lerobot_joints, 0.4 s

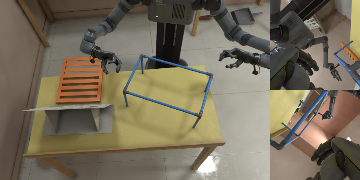R joints 4 37 20 116 114 -66 -139, 573 -250 1072, 90 43 0, -43 90 1, 39, tips 17 19 124, 26 74 125, 6 75 124, -13 40 66. L joints -3 35 40 106 140 -112 -143, 407 331 1048, 59 -81 0, 81 59 -1, 40, tips 16 -19 123, 26 -75 125, 6 -75 125, -13 -40 67. Torso joints 628. Base. Camera 1215 70 2051, -48 -15 -86, -20 98 -6
{"right_j1.pos": 4.5, "right_j2.pos": 37.0, "right_j3.pos": 19.9, "right_j4.pos": 116.2, "right_j5.pos": 113.5, "right_j6.pos": -65.8, "right_j7.pos": -139.2, "right_grip.pos": 41, "right_thumb_x.pos": 16.6, "right_thumb_y.pos": 18.9, "right_thumb_z.pos": 123.6, "right_index_x.pos": 26.0, "right_index_y.pos": 74.4, "right_index_z.pos": 125.0, "right_middle_x.pos": 5.6, "right_middle_y.pos": 74.5, "right_middle_z.pos": 124.3, "right_ring_x.pos": -13.1, "right_ring_y.pos": 40.0, "right_ring_z.pos": 66.2, "left_j1.pos": -2.7, "left_j2.pos": 35.4, "left_j3.pos": 40.5, "left_j4.pos": 106.1, "left_j5.pos": 139.9, "left_j6.pos": -111.5, "left_j7.pos": -142.9, "left_grip.pos": 41, "left_thumb_x.pos": 16.3, "left_thumb_y.pos": -18.5, "left_thumb_z.pos": 123.3, "left_index_x.pos": 26.1, "left_index_y.pos": -74.5, "left_index_z.pos": 124.5, "left_middle_x.pos": 5.6, "left_middle_y.pos": -74.6, "left_middle_z.pos": 124.6, "left_ring_x.pos": -13.1, "left_ring_y.pos": -40.4, "left_ring_z.pos": 66.5, "t1.pos": 627.6, "forward.pos": 0.0, "left.pos": 0.0, "turn_left.pos": 0.0}

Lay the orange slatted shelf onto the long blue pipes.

{"right_j1.pos": 0.2, "right_j2.pos": 39.1, "right_j3.pos": 20.9, "right_j4.pos": 120.5, "right_j5.pos": 109.4, "right_j6.pos": -61.4, "right_j7.pos": -130.9, "right_grip.pos": 79, "right_thumb_x.pos": 16.6, "right_thumb_y.pos": -0.7, "right_thumb_z.pos": 123.7, "right_index_x.pos": 28.4, "right_index_y.pos": 94.4, "right_index_z.pos": 125.0, "right_middle_x.pos": 5.6, "right_middle_y.pos": 94.7, "right_middle_z.pos": 124.4, "right_ring_x.pos": -13.3, "right_ring_y.pos": 40.2, "right_ring_z.pos": 65.5, "left_j1.pos": -4.3, "left_j2.pos": 36.9, "left_j3.pos": 41.9, "left_j4.pos": 108.6, "left_j5.pos": 140.9, "left_j6.pos": -106.3, "left_j7.pos": -135.2, "left_grip.pos": 54, "left_thumb_x.pos": 16.3, "left_thumb_y.pos": -12.5, "left_thumb_z.pos": 123.3, "left_index_x.pos": 27.0, "left_index_y.pos": -80.5, "left_index_z.pos": 124.5, "left_middle_x.pos": 5.6, "left_middle_y.pos": -80.6, "left_middle_z.pos": 124.6, "left_ring_x.pos": -13.2, "left_ring_y.pos": -40.2, "left_ring_z.pos": 66.4, "t1.pos": 627.7, "forward.pos": 0.0, "left.pos": 0.0, "turn_left.pos": 0.0}
